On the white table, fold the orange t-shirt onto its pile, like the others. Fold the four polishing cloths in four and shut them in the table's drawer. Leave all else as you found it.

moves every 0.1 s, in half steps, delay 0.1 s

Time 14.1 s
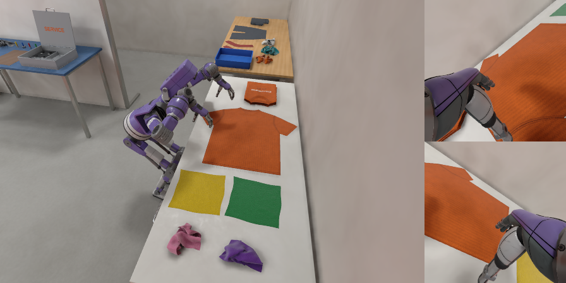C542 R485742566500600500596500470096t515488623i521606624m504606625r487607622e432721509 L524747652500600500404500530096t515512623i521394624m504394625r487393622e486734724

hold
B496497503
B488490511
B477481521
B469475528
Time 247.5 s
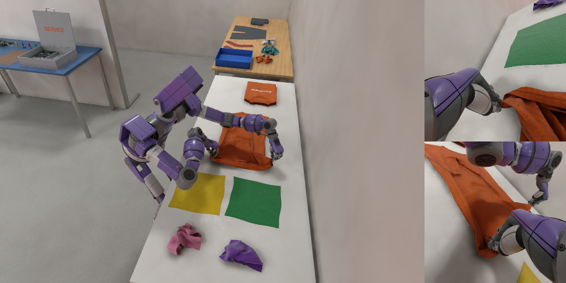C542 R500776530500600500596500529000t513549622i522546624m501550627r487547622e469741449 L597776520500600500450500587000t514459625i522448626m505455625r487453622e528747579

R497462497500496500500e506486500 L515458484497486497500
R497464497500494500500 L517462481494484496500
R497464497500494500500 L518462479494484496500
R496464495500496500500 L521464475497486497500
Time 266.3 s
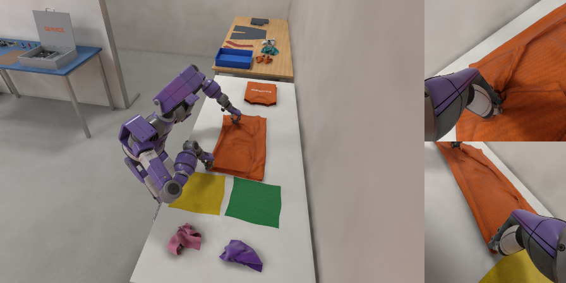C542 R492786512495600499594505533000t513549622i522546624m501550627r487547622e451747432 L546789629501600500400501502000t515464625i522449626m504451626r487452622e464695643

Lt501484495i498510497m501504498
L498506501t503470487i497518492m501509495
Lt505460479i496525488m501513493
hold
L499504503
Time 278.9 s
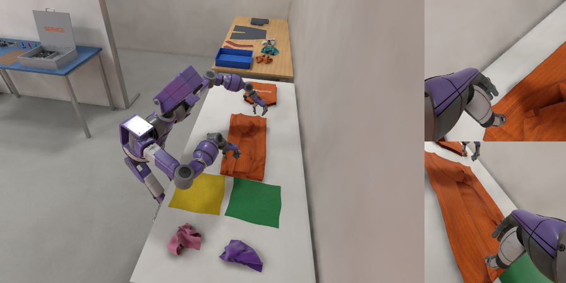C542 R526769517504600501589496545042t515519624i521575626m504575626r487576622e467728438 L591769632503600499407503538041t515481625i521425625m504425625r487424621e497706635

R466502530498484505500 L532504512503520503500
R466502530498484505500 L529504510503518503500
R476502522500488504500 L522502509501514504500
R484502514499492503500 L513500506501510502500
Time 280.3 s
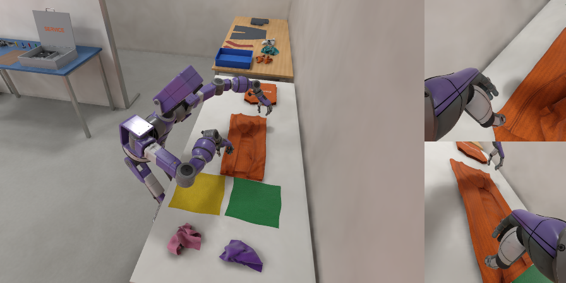C542 R519769524500600500583500556042t515519624i521575626m504575626r487576622e469727441 L598769635500600500414500551041t515481625i521425625m504425625r487424621e509712628

L499500492 B499503501
L499500492 B499504501
L498502490 B499505501
L498500488 B499505501
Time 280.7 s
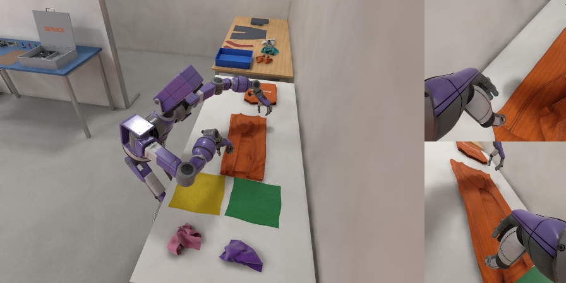C542 R519769526500600500583500556042t515519624i521575626m504575626r487576622e470727443 L598769635500600500414500551041t515481625i521425625m504425625r487424621e508711631

L499500485 B498506501
L499500485500502500500 B498506501
L497500486 B498506501
L498500484 B498507501
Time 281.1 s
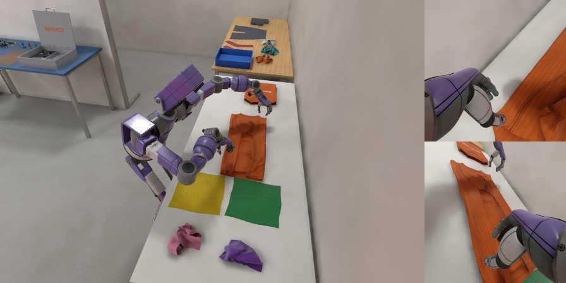C542 R520769529500600499583500556042t515519624i521575626m504575626r487576622e471727445 L598769635500600500414500551041t515481625i521425625m504425625r487424621e507711634

L497500480 B498508501
L497500480 B498508502
L497500480 B497508502
L498498477 B497509502
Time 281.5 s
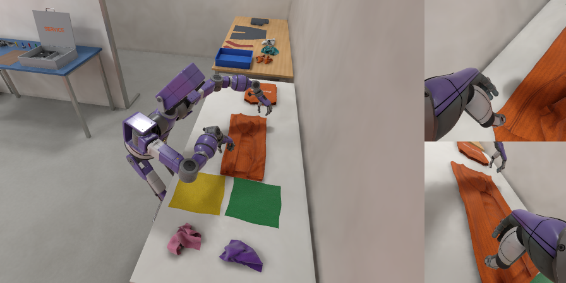C542 R521769533500600499582500557042t515519624i521575626m504575626r487576622e473727449 L598769635500600500414500551041t515481625i521425625m504425625r487424621e506710639

L497500475500502500500 B497510502
L497502475 B497510502
L497500475 B497511502
L496498472 B497511502
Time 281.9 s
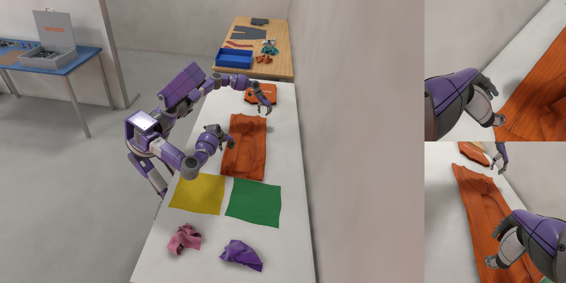C542 R522769537500600499582500557042t515519624i521575626m504575626r487576622e474727454 L598769635500600501414499551041t515481625i521425625m504425625r487424621e506709645

L496500472 B496511502
L498502471 B496512502
L495500470500502500500 B496513502
L495500470 B496513503
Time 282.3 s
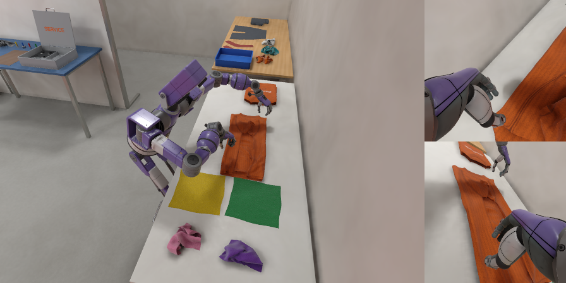C542 R523769543500600500582500558042t515519624i521575626m504575626r487576622e476727459 L598769635500600501414499551041t515481625i521425625m504425625r487424621e506709651

L496500467 B496513503
L496498465 B496513503
L496500465 B496514502
L496500465500502500500 B496514503
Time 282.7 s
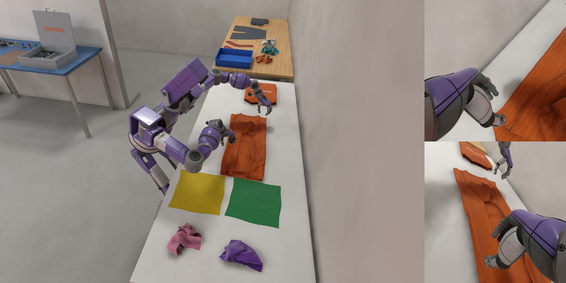C542 R525769550500600499581500558042t515519624i521575626m504575626r487576622e479727466 L597769635500600501414499551041t515481625i521425625m504425625r487424621e506708658

L496500465 B495515503
L495500463 B495515503
L495500463 B495515503
L496500461500502500500 B496515503
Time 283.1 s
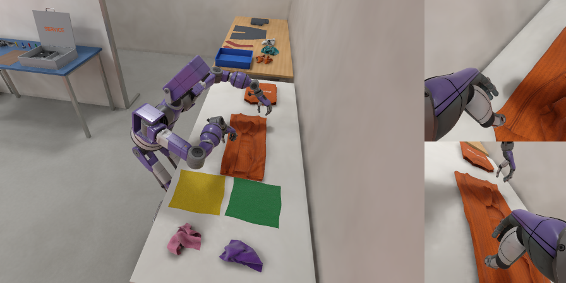C542 R526769557500600499581500559042t515519624i521575626m504575626r487576622e481727473 L597769635500600501414499551041t515481625i521425625m504425625r487424621e507708665

L496500459 B495516503
L496502461 B495516503
L494500460 B495516503
L494500462498502501500 B495516503
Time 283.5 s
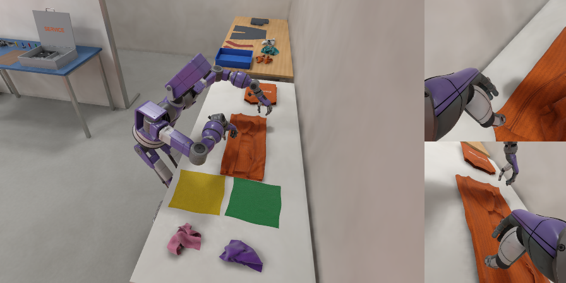C542 R528769565500600499580500560042t515519624i521575626m504575626r487576622e483727480 L597769635500600501414499551041t515481625i521425625m504425625r487424621e509709672

L496500459 B495516503
L495500457500502500500 B495517503
L494500460 B495517503
L496500459 B495517503
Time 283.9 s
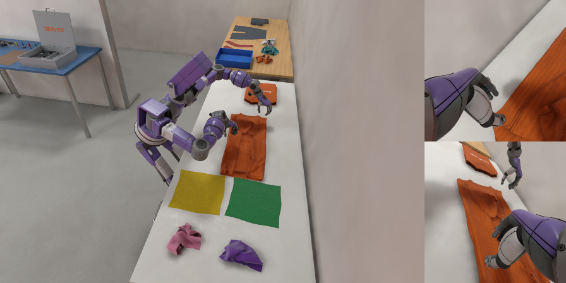C542 R530769573500600500580500561042t515519624i521575626m504575626r487576622e486727488 L598769635500600501414499551041t515481625i521425625m504425625r487424621e511710679

L496500459500502500500 B495517504
L494500455 B494517504
L495500457 B494517503
L494500460 B495517503
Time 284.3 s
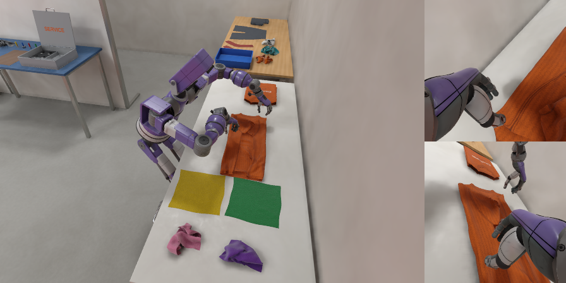C542 R532769582500600500579500561042t515519624i521575626m504575626r487576622e488727496 L597769635500600501414499551041t515481625i521425625m504425625r487424621e514711686

L495500457500502500500 B495517503
L497500456 B495518504
L496500459 B495517503
L493500458500502500500 B495517503
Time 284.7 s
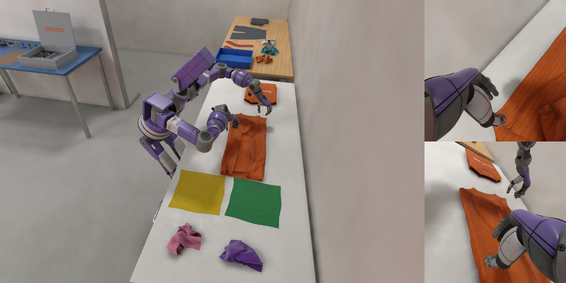C542 R533769590500600500578500562042t515519624i521575626m504575626r487576622e491727504 L598769636500600501414499551041t515481625i521425625m504425625r487424621e518713692

L495500457 B494517503
L495500457 B494517504
L495500457 B495517504
L496500459498502501500 B495517503
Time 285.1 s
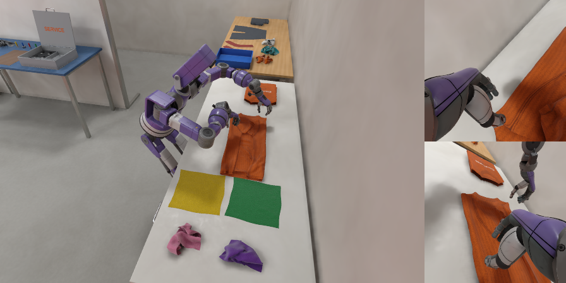C542 R535769599500600500578500563042t515519624i521575626m504575626r487576622e493727512 L597769636500600501414499551041t515481625i521425625m504425625r487424621e522715698

L496500459e515502488 B495517503
L494500462500502500500 B495516503
L496498459 B495516503
L496500459 B495516503
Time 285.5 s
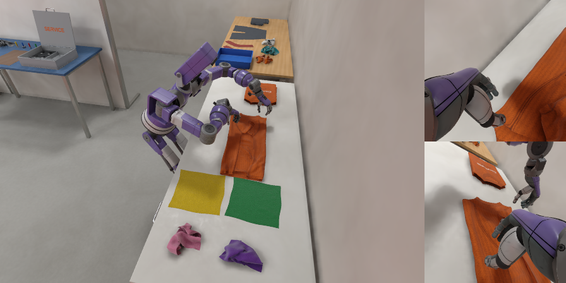C542 R536769607500600499577500564042t515519624i521575626m504575626r487576622e495727520 L597769636500600500414499551041t515481625i521425625m504425625r487424621e526716703

L496500459 B495516503
L495500463500502500500 B495516503
L494500462 B495515503
L494500462 B495515503
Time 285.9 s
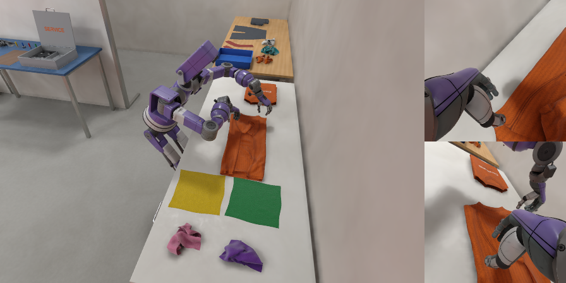C542 R537769615500600500577500564042t515519624i521575626m504575626r487576622e497727528 L597769636499600501414499551041t515481625i521425625m504425625r487424621e530718707

L495500463 B496515503
L496500465 B496515503
L498500465500502500500 B496514503
L496500467 B496513503
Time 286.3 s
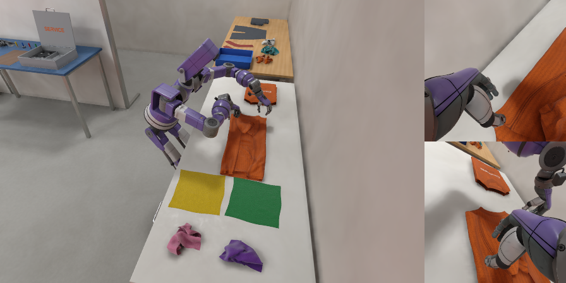C542 R539769622500600500576500565042t515519624i521575626m504575626r487576622e499727535 L598769636499600501414499550041t515481625i521425625m504425625r487424621e534720710

L496498465 B496513503
L496500467 B496513502
L496502472500502500500 B496513502
L495500470 B496513502
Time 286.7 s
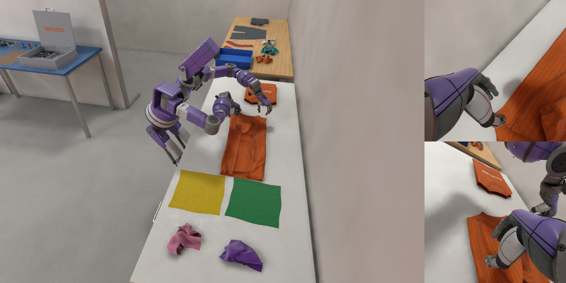C542 R539769629500600500576500566042t515519624i521575626m504575626r487576622e501727541 L598769636499600501414499550041t515481625i521425625m504425625r487424621e537722712

L496500472e515496482 B496512502
L496500472e512498485 B496511502
L497500474 B497511503
L497500474 B497510502
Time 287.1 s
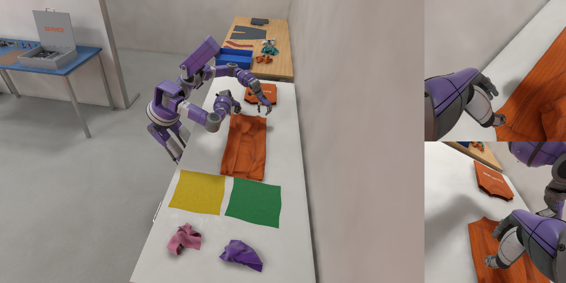C542 R540769635501600500575500566042t515519624i521575626m504575626r487576622e502727547 L597769636500600501414499551041t515481625i521425625m504425625r487424621e540722715

R500502500 L500500477500502500500 B497510502
L497500475 B497510502
L496500478 B497509502
L498500477 B497509502
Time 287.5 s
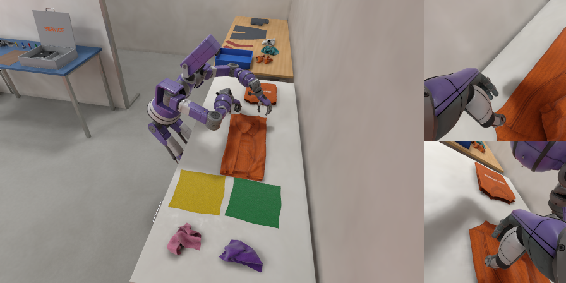C542 R541769640500600500575500567042t515519624i521575626m504575626r487576622e503727551 L598769637500600501414499551041t515481625i521425625m504425625r487424621e542723716

L499498479 B498508501
L498500482 B498507501
L498500484 B498507501
L499500485 B498506502
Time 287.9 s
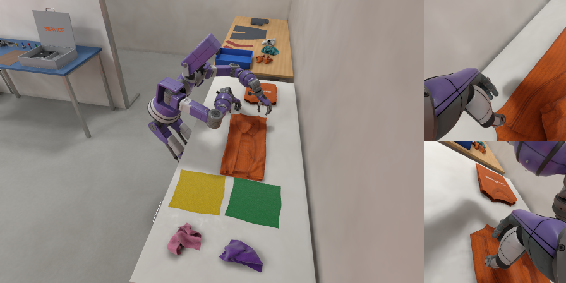C542 R541769644500600500574500567042t515519624i521575626m504575626r487576622e504727555 L598769636499600501414499551041t515481625i521425625m504425625r487424621e544724717

L499500485 B498506501
L497500486 B498505501
L498500488500502500500 B498505501
L498500490 B499504501
